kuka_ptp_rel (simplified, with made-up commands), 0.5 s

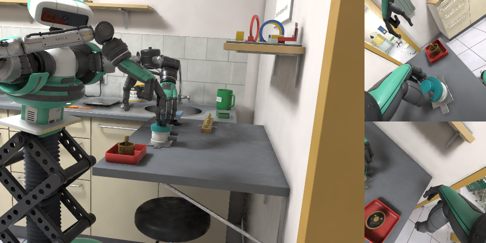R joints 118 72 -95 106 88 -67 22, 534 -285 181, 0 1 -100, 97 26 1, 70, tips 15 4 124, 24 89 126, 6 89 125, -10 40 66, -22 39 59. L joints 106 35 -95 97 107 -53 -19, 496 -11 92, 1 0 -100, -24 97 0, 30, tips 18 -25 124, 22 -71 126, 4 -71 126, -12 -64 122, -28 -66 109. Torso joints 240. Base. Camera 893 -1155 348, -26 94 -21, 96 28 6

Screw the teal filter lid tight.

R: PTP_REL {A1 -0.18, A2 -0.02, A3 -0.12, A4 0.02, A5 -0.12, A6 0.19, A7 0.05}
R: GRIP(69.7)
L: PTP_REL {A1 -4.70, A2 -5.68, A3 5.24, A4 -11.87, A5 10.49, A6 -13.32, A7 -28.43}
L: GRIP(15.1)
L: SET_thumb({thumb_x -2.4, thumb_y 2.0, thumb_z 0.7})
L: SET_index({index_x 0.4, index_y -1.3, index_z 0.3})
L: SET_middle({middle_x 0.3, middle_y -1.1, middle_z 0.3})
SET_torso({t1 1.4})
